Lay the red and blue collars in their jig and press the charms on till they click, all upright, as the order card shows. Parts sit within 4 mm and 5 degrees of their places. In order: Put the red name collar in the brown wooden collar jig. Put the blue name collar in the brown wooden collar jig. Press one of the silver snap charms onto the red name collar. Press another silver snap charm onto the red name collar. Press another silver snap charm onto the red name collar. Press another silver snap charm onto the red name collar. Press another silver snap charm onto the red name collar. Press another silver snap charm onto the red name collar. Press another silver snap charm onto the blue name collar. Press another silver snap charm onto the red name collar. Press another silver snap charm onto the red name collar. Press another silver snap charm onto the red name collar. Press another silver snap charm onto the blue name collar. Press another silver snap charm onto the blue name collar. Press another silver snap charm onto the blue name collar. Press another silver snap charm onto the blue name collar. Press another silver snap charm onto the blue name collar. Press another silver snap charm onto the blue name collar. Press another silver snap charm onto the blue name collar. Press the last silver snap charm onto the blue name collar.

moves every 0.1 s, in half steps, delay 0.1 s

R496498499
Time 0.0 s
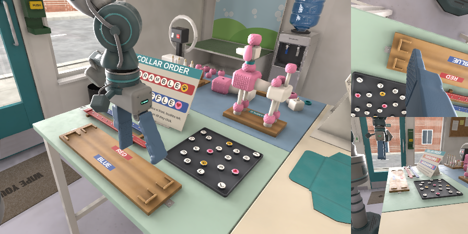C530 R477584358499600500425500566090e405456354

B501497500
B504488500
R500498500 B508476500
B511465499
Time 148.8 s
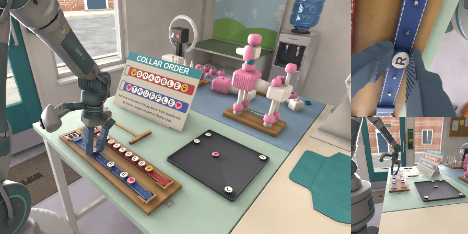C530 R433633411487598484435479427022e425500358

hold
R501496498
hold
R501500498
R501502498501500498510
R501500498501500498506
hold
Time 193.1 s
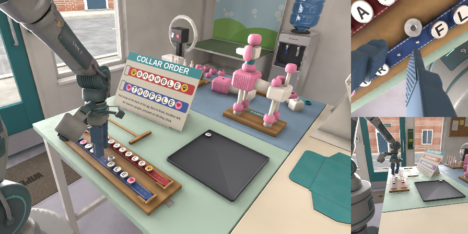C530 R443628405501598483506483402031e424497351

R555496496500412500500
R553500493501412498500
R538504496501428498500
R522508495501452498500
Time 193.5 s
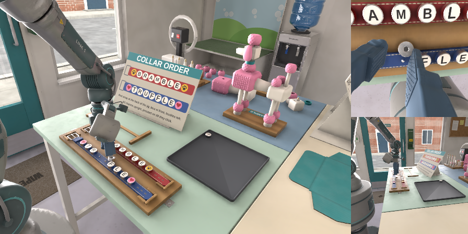C530 R454628404510599486563483424031e425497349

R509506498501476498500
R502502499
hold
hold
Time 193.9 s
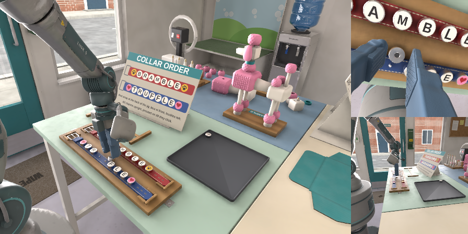C530 R456629404512599488574483435031e425497349

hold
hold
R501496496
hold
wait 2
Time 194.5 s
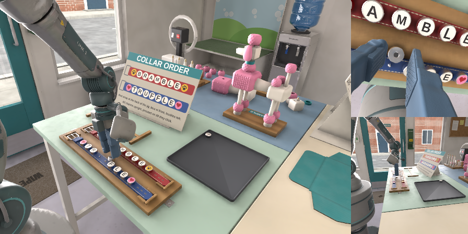C530 R456629404513599488574483435031e425497349

R501500502489500510500
R503502505478500519500
R503504505475500524500
R500504500475500522500
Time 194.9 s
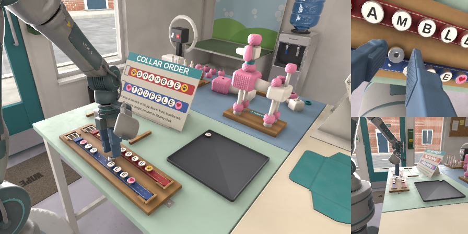C530 R457629405504598479575483436031e429500357

R499508498484500514500
R499514498
R499516496
R499514496
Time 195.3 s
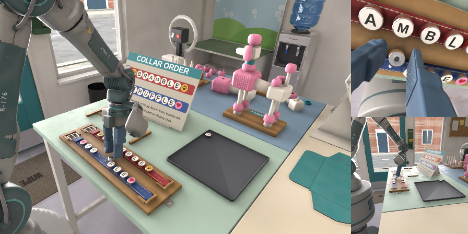C530 R457632405496595469577484438031e433503363

R501510498
R501506498
hold
hold
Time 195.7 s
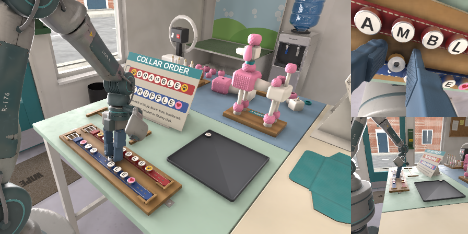C530 R457634405496595470577484438031e433503364

R499498498500500500485
hold
hold
hold
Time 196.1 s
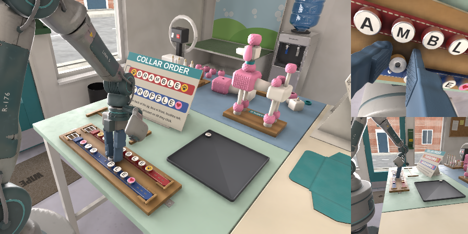C530 R457634405496595469577484438021e433503364

R501498498
R501492498500500500492
R501484498
R499470498
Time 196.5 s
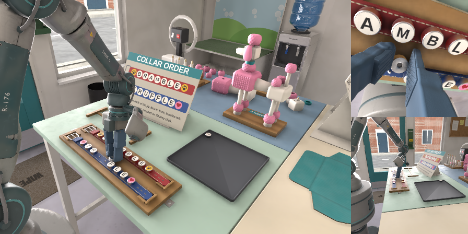C530 R457633405496595469577483438021e433503363

R499460498
R501470498
R501488498
hold
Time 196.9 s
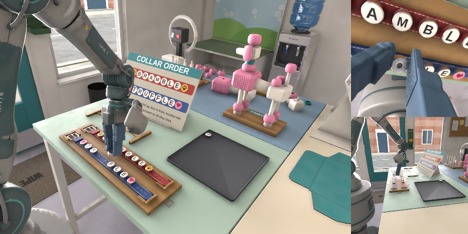C530 R457628405496595470577484438020e431501360

hold
R504490499503502497500
R513482499505508495500
R523484498511516490500
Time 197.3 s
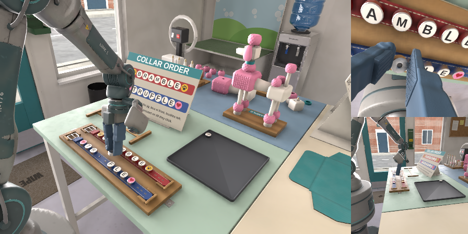C530 R457627405497595471576483437020e431501358

R536492497514522487500
R547494496517528482500
R557494496519534476500
R565494496518540470500
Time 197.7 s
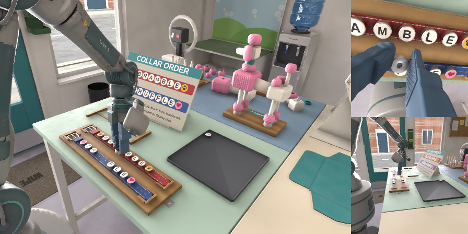C530 R466625405502598481561484423020e431499352

R569494496517544465500
R575494497517548461504
R580492496516550457500
R582492497512554454500
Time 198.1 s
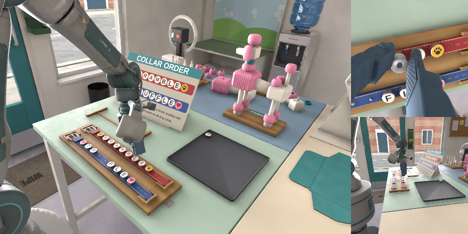C530 R481624404522597489528483405020e431498350

R582492497506556452500
R583492499501556451500
R581492499497554450500
R578492502492554450500
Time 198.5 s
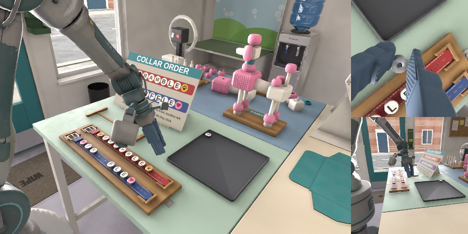C530 R498623404547586478482485403020e436502360

R576492501488552453500
R572494502484550459500
R566494501481546462500
R560494501480542466500
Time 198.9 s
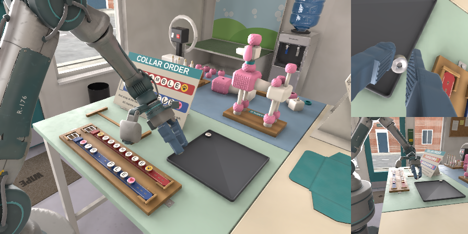C530 R514623404557566451444488418020e445515378

R553496504481538470500
R545496504482532475500
R535496501484526481500
R525496500489518487500
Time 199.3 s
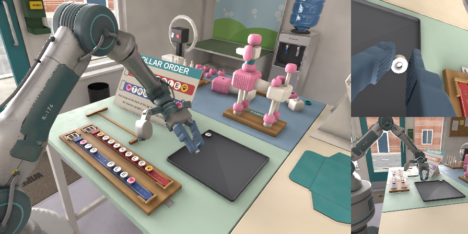C530 R525622405552547429423492437020e455530390

R515502500492510492500
R506526500
R502548499
R501548498
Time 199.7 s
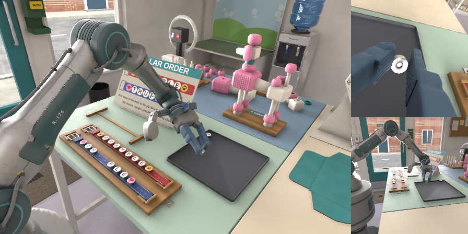C530 R527626406549541424418493443020e459537394

R499532498
R498516499
R498510499
R500506500
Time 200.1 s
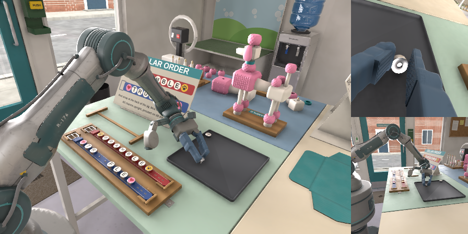C530 R527632406550541424418493443020e459540396

hold
R498502501
R495502503
R492502506
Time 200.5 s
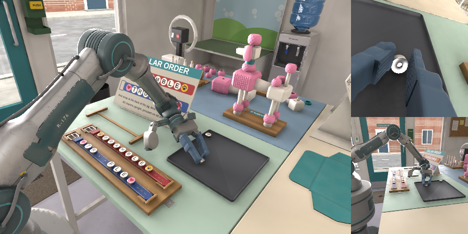C530 R527633406550541423418493443020e459540396

R492502506
hold
R501496498500500500514
hold
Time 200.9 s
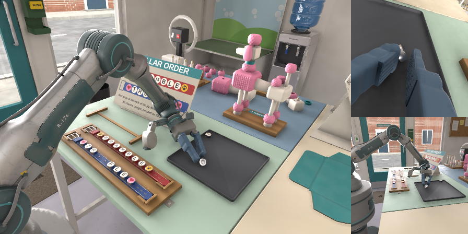C530 R526633407550541424418493443014e459541397

hold
hold
hold
hold
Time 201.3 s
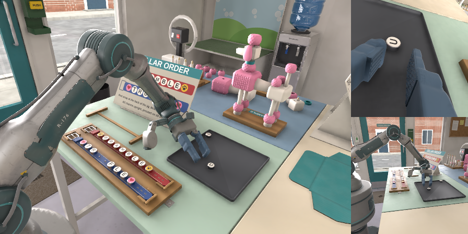C530 R526633407550541424418493443032e459541397

R499498498500500500504
R497496497
R495492495
R497484495
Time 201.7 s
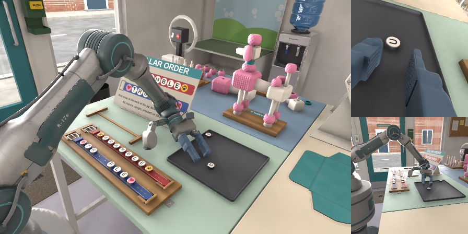C530 R526633407550541424418492443036e459540397

R499478498503500503500
R501474498513500512500
R501476496525500523500
R502484494532500529500
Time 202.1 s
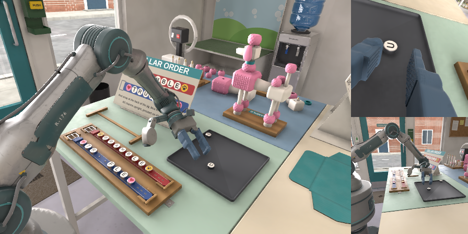C530 R526629407547548426419491442036e458533391

R502494494533500531500
R503500497533500531500
R503498497533500531500
R501500496533500531500
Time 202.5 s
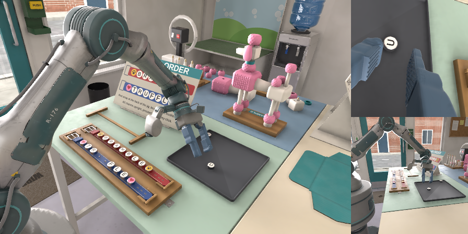C530 R526628406533573441421487440036e459524381

R501500496534500530500
R501500498534500530500
R501498498533500531500
R501500498533500531500
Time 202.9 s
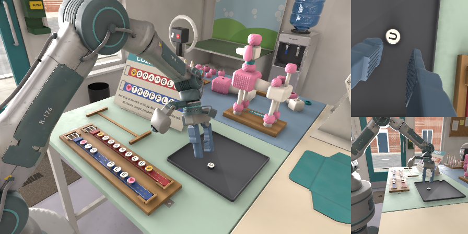C530 R527628406515591460424484436036e462519371

R499500498533500531500
R498500499534500530500
R498500499530502529500
R498498499520502518500
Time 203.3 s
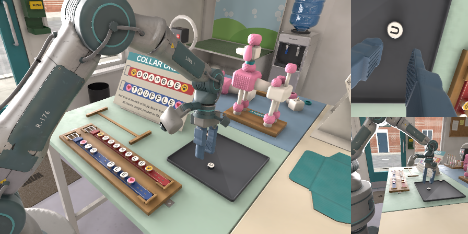C530 R527629406494598483428483433036e467518364

R498498499
hold
hold
hold
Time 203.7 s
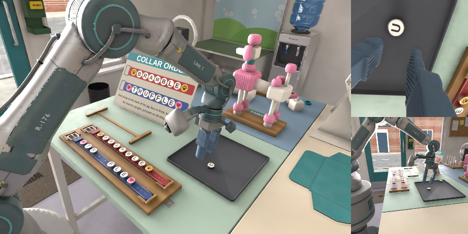C530 R527629406488599489428484432036e468518363

hold
hold
R496498499
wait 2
R498498499
hold
R510496494500498500492
R531494483500496500500
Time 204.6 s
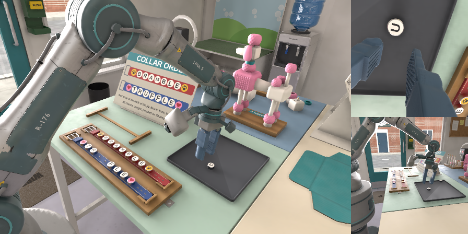C530 R527629405488599488429484432036e468518363

R539506479499496502500
R529526483500496500500
R515530491
R505516497
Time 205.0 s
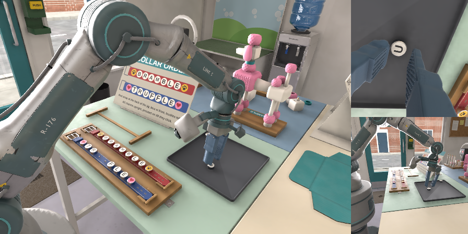C530 R534633402488599488431483430028e473521363

hold
hold
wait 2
R497504497
R497510497
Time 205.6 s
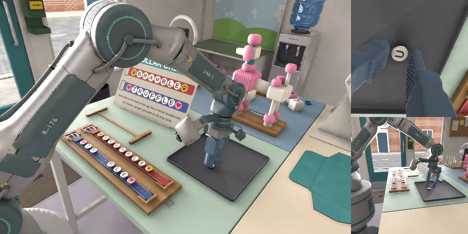C530 R534634402488599488431483430028e474522363

R497516497
R498518499
R498512499
R498504499500500500487
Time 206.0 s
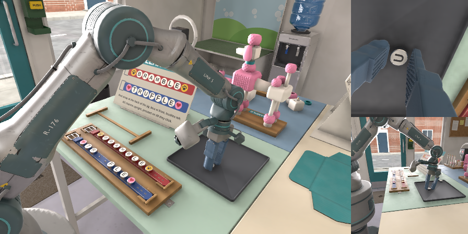C530 R534638402488599488431483430028e475523363

hold
hold
hold
R498496499
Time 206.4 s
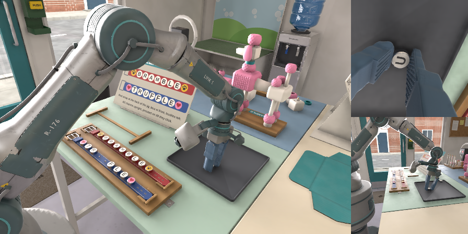C530 R534638402488599488431483430023e475523363

R498478499
R494458500500498500490
R477438500
R454432500
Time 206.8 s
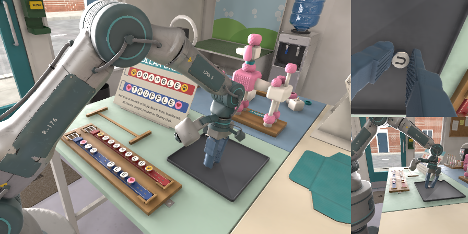C530 R532631402488599488431483429023e472520362

R421452502
R391482504
R377498505499498502500
R375498504499496502500
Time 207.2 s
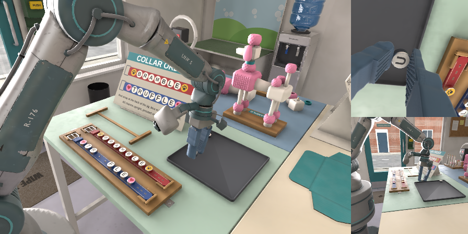C530 R512625403489599488431484429023e458510359

R375498504
R375498504
R375498504499498502500
R375498504
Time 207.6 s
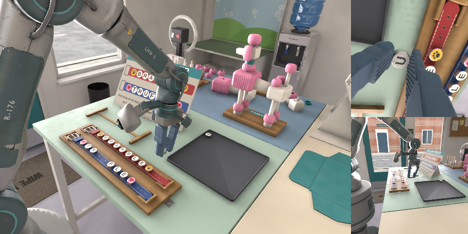C530 R486625404490599487433484428023e444503355

R375498504501498502500
R377498505
R377498505501498504500
R377498503
